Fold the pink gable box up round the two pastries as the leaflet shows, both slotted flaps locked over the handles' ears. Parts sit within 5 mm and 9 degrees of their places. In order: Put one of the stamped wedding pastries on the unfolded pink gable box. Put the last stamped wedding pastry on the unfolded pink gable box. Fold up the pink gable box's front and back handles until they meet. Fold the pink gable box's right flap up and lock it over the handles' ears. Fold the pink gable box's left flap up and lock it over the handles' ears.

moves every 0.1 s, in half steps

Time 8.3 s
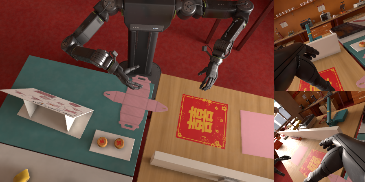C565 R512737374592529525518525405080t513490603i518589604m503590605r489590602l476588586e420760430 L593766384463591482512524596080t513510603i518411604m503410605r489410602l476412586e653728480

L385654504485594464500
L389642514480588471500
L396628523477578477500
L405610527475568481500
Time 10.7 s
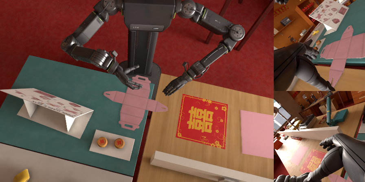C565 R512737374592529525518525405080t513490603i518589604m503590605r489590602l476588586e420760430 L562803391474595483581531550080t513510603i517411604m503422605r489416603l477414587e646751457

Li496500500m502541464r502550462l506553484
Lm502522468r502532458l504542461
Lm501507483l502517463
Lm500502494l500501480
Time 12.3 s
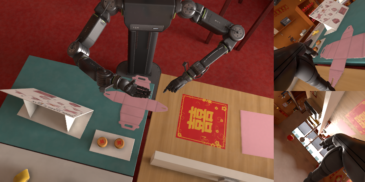C565 R512721344557423470571564471080t513490603i518589604m503590605r489590602l476588586e430763424 L562803391474595483581531550060t513511603i513412604m505463562r492466556l482467550e646751457

R420642305692532346500
R420702331690540346500
R428744375683550351500
R441764427672558361500
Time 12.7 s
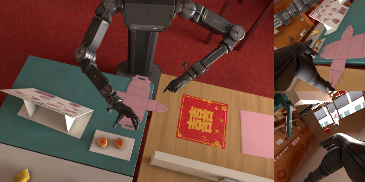C565 R497752311489485402599495490080t513490603i518589604m503590605r489590602l476588586e439767420 L562803391474595483581531550060t513511603i513412604m505463562r492466556l482467550e646751457

R458758476656564375500e546504483
R476734515636568392500e542502484
R487696540615566413500e537500487
R495654551594558432500e531500490
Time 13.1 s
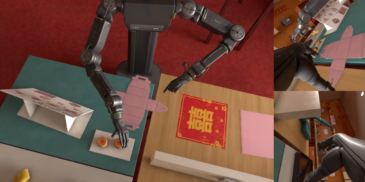C565 R491797310478574436568465435080t513490603i518589604m503590605r489590602l476588586e447768418 L562803391474595483581531550060t513511603i513412604m505463562r492466556l482467550e646751457

R499608549570544452500e525500492
R501564536544530472500e517498494
R501530522522516487500
hold
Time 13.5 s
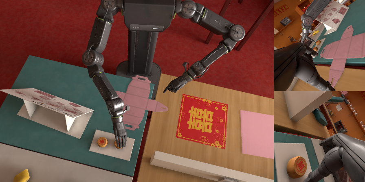C565 R491812318486594468544477413080t513490603i518589604m503590605r489590602l476588586e449768417 L562803391474595483581531550060t513511603i513412604m505463562r492466556l482467550e646751457

hold
hold
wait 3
R499496504
hold
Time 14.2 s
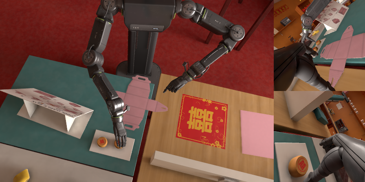C565 R491812318486594469544477413080t513490603i518589604m503590605r489590602l476588586e449768417 L562803391474595483581531550060t513511603i513412604m505463562r492466556l482467550e646751457

hold
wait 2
Rr500499500
Ri501500500r500485501l500495503
Ri502500500m501500500r500459492l502472506
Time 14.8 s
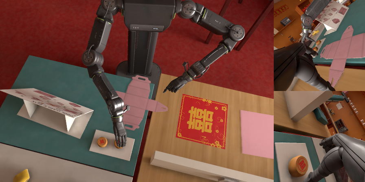C565 R491812318486594469544477413080t513490603i518589604m503590605r489586603l476587586e449768417 L562803391474595483581531550060t513511603i513412604m505463562r492466556l482467550e646751457

Rm502500500r502448467l506450491
Rr503462457l506452466
Rr502485467l502475462
Rl501495476
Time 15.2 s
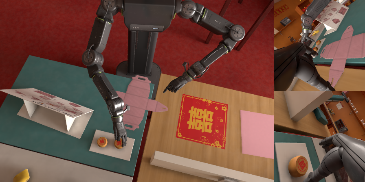C565 R491812318486594469544477413080t513490603i520589604m505590605r492533563l482531560e449768417 L562803391474595483581531550060t513511603i513412604m505463562r492466556l482467550e646751457

Rr500499495l501501491
R498500502t500502501i500495501m500498500r500501496l501501496
R496512501t500505501i500492501m500495500l500501497
R496526499m500495500
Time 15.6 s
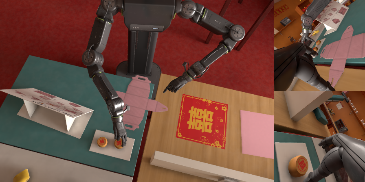C565 R491812318486594469544477413080t513490604i520586605m505589605r492533557l482533551e449768417 L562803391474595483581531550060t513511603i513412604m505463562r492466556l482467550e646751457

R493550495502500498500t500506501m500495500
R493566493t500502500m500499500
R493570493t500507501i500497500m500498500r500500499
R493562495t500501500i500498500m500498500
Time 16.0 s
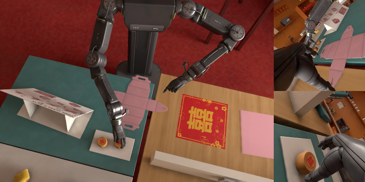C565 R490823317487594470544478413072t513497605i520580605m505584605r492534556l482533550e454770417 L562803391474595483581531550060t513511603i513412604m505463562r492466556l482467550e646751457

R495548495t500506500i500493500m500493500
R497536496t500510500i500489500m500488500
R498522498t500510500i500488500m500488500
Rt500510500i500501500m500488500
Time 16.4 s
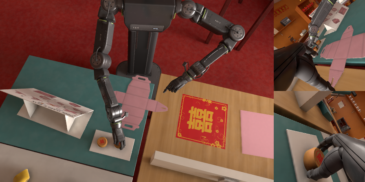C565 R490830315487594470544478413054t513505605i520572605m505573605r492534555l482533550e460771416 L562803391474595483581531550060t513511603i513412604m505463562r492466556l482467550e646751457

R498504502t500501500i500499500m500501500
Rt501506500i500496500m500500499r500500499l500500499
Rt501511500i500493500m500497499r500500497l501500498
Ri500495500
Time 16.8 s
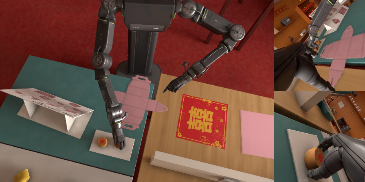C565 R490830315487594470544478413053t512506605i520571605m505572605r492534553l482533549e461771416 L562803391474595483581531550060t513511603i513412604m505463562r492466556l482467550e646751457

Rt502513500i499493500m500494500l501500498
Rr500500498l500500498
Rt502512499r500500498l500500498
R497500505m500495499r500500498l500500498 Lt500498501i500502501
R497484505r500500498 Lt500493501i500507499
R499462506 Lt500490498i500512493
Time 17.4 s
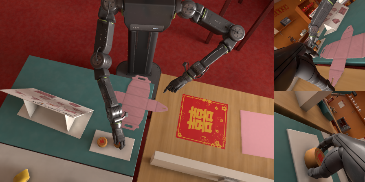C565 R490830315487594470544478413048t513509605i519570606m505570605r492534550l482533545e460771416 L562803391474595483581531550053t513507604i513419605m505463562r492466556l482467550e646751457

R509438523500498500500t502512499i500492499m500493499r500501498l500501498 Lt500488494i500512489
R519426548500496500500 Li500511488
R531444578500494500500 Li501510493
R540470601500492500500t500512499r499501499l500501499 Li500503497
